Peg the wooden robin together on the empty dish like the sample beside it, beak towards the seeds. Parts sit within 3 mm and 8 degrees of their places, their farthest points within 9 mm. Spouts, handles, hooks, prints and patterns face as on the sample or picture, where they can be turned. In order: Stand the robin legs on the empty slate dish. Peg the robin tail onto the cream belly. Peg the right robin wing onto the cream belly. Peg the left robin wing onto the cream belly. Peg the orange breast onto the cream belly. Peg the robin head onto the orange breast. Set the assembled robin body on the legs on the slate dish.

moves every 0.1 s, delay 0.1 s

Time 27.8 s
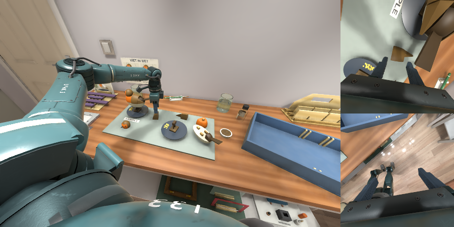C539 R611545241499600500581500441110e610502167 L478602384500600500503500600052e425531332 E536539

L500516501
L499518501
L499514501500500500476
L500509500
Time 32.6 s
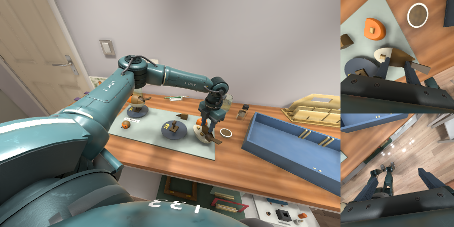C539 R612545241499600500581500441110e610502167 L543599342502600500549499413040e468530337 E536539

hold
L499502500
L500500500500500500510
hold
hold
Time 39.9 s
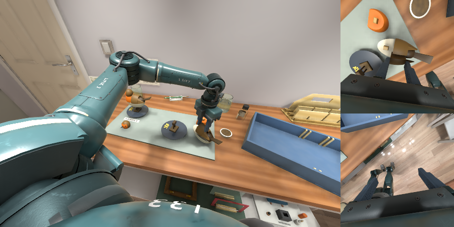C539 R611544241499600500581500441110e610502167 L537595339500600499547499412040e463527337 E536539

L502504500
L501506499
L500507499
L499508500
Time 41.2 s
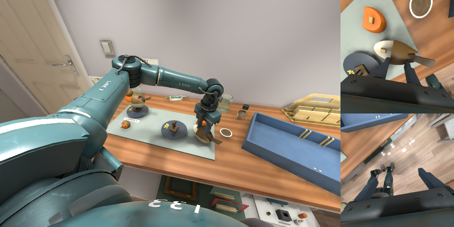C539 R611544241499600500581500441110e610502167 L538600339501600499547498412040e463530337 E536539

hold
hold
hold
L500491500
L500483502500497500528
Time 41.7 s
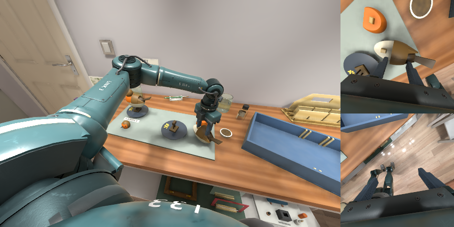C539 R611544241499600500581500441110e610502167 L538600339501600498547498412050e464530337 E536539

L503481512500486500500
L507485523500474500500
L509494529500462500500
L509502531500454500500
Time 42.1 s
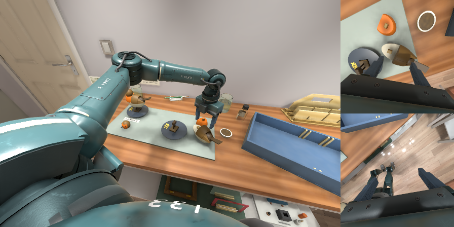C539 R611544241499600500581500441110e610502167 L540592346501600499569498428077e465527337 E536539

L508508531501452501500e517501497
L508510531501451501500
L509510530501451500500
L508511529501454500500
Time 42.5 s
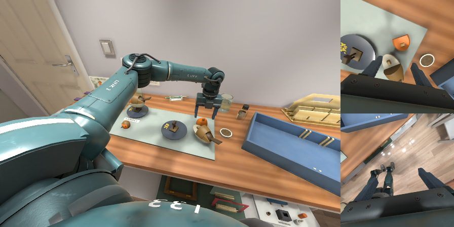C539 R611545241499600500581500441110e610502167 L544596359501600499600499493078e472528336 E536539

L507511524501466500500
L505510517501479500500
L502507509501490500500
hold
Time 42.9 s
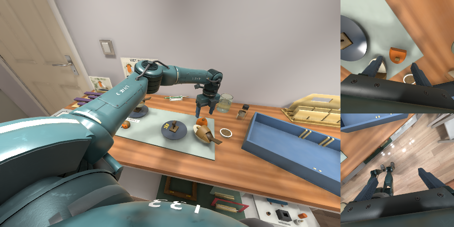C539 R611545241499600500581500441110e610502167 L546601368500600500593500537078e480533334 E536539

hold
hold
hold
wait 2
L501509499500501501500
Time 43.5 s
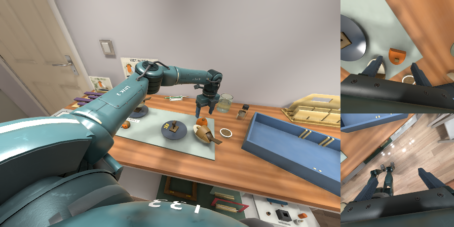C539 R611545241499600500581500441110e610502167 L546601368500600500593499538078e480533334 E536539

L501519498499502501500
L501529498
L500531500
L500527500
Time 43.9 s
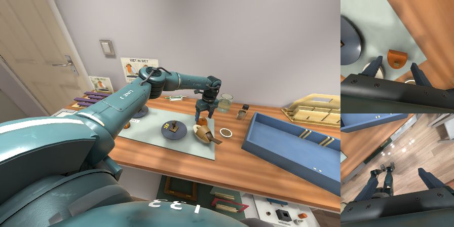C539 R611545241499600500581500441110e610502167 L547610368499600499593501536078e482537333 E536539

L500518500501500500472
L500509500
L500504500
hold
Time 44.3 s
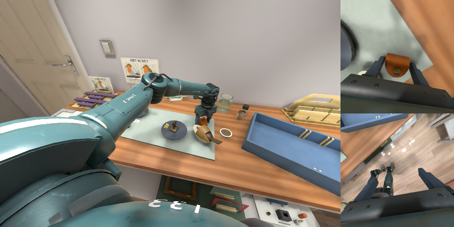C539 R611545241499600500581500441110e610502167 L547617368499600500593501536064e483542333 E536539

hold
hold
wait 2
L500493500
L500484500
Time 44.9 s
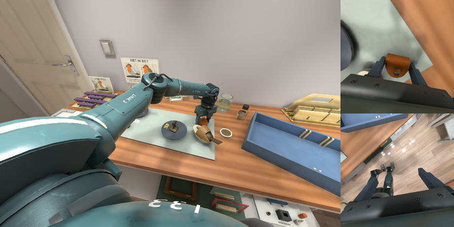C539 R611545241499600500581500441110e610502167 L547617368499600500593501536062e483542333 E536539

L500472500
L499466499499503500500
L498470497499517500500
L496479495500533500500
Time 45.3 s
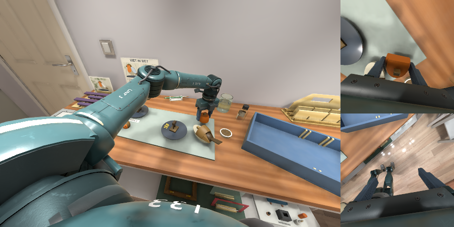C539 R611545241499600500581500441110e610502167 L546604368500600500595500532062e481536334 E536539

L496486493500544500500
L496489493499549500500
L496492493499550501500
L495492493500550501500
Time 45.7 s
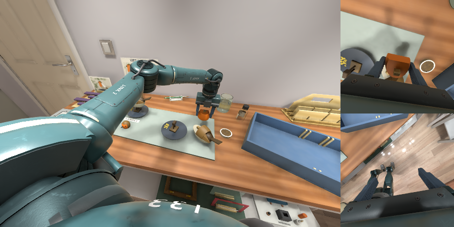C539 R611545241499600500581500441110e610502167 L545599365500600500594500466062e477533335 E536539

L495492492500550500500e489493502
L495492491499550500500
L495494491499550501500
L495494491499551500500
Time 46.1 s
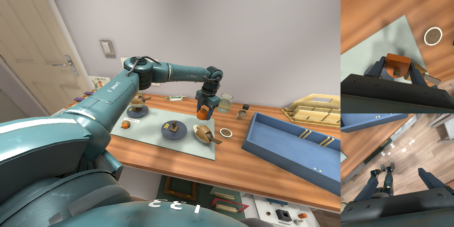C539 R611545241499600500581500441110e610502167 L542595361500600500545500411062e473530336 E536539

L494494491499551500500
L494494491500550500500
L494494491500550500500
L494495490499550501500
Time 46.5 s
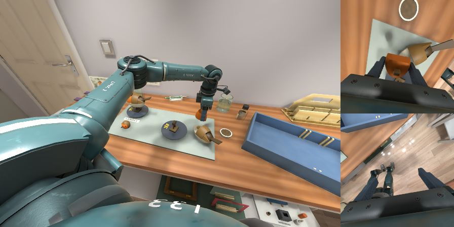C539 R611545241499600500581500441110e610502167 L540593357501600500472500404062e468530337 E536539

L494496489499550501500e493498501
L493500488499548500500e491498501
L493511489500533500500
L494523491500516500500
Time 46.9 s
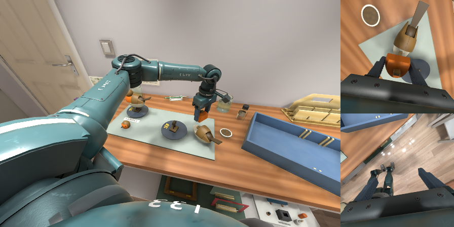C539 R611545241499600500581500441110e610502167 L537592353501600500416500446062e464529337 E536539

L497526495
L499522498500501500500
L500513499
L500504500
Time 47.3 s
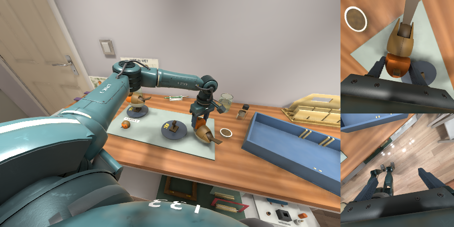C539 R611544241499600500581500441110e610502167 L536602351500600500412500453062e462534338 E536539

hold
hold
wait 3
L501500499499501500500
L502501498499501499500
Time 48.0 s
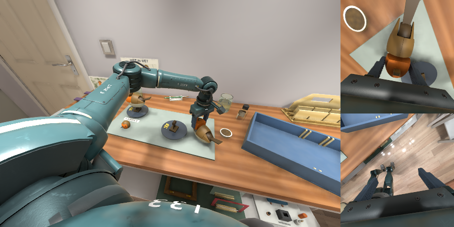C539 R611544241499600500581500441110e610502167 L536602351500600500412500453062e463534338 E536539

L502502498
L501502498
L501503499
L500505500
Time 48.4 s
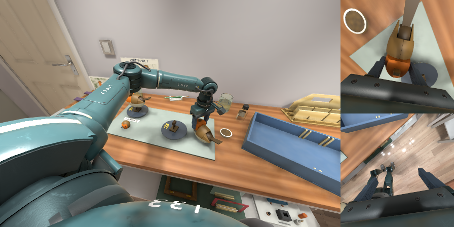C539 R611544241499600500581500441110e610502167 L537603350501600499411501454062e463535338 E536539

L500507500
L500509500
L499509500
L499509500
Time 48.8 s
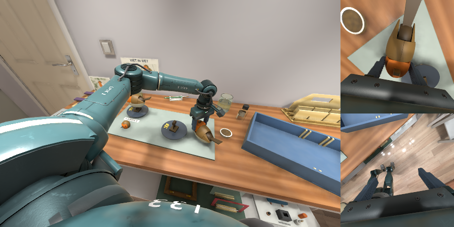C539 R611544241499600500581500441110e610502167 L537606350501600499411501454062e463536338 E536539

L499506500
L499503500
L499503500499500500500
hold
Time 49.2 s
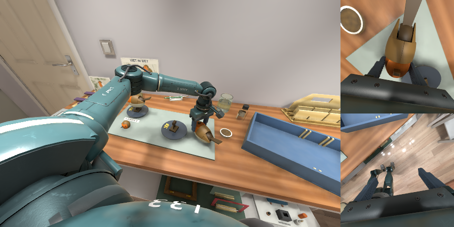C539 R611544241499600500581500441110e610502167 L536607350502600499411501454062e463537338 E536539

hold
L499501500
L500500500500500500510
hold
hold
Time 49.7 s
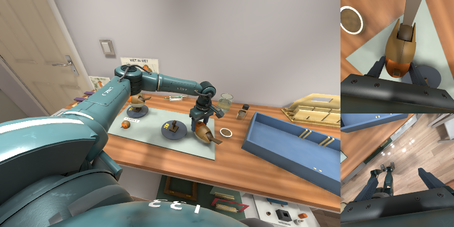C539 R611544241499600500581500441110e610502167 L536607350502600498411501454068e463537338 E536539

hold
L500499500
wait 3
L500490500
L499479501
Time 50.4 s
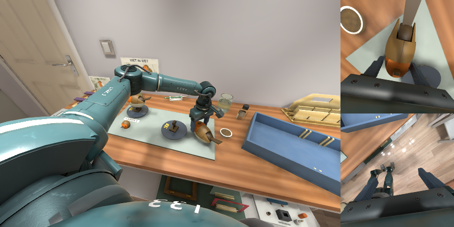C539 R611544241499600500581500441110e610502167 L536607350502600498411501454072e463537338 E536539

L495467501
L488462501500497500486
L471472504500488500500
L454489506499478500500
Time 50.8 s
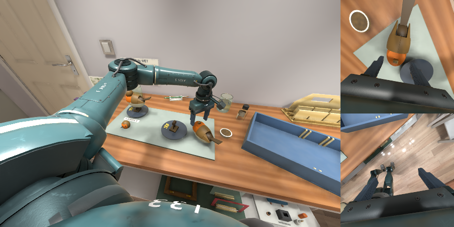C539 R611544241499600500581500441110e610502167 L534594350502600499412501452071e459531338 E536539

L445500508499471501500e451498496
L445505508499467501500e450498492
L446506507500465500500
L445507507500464500500
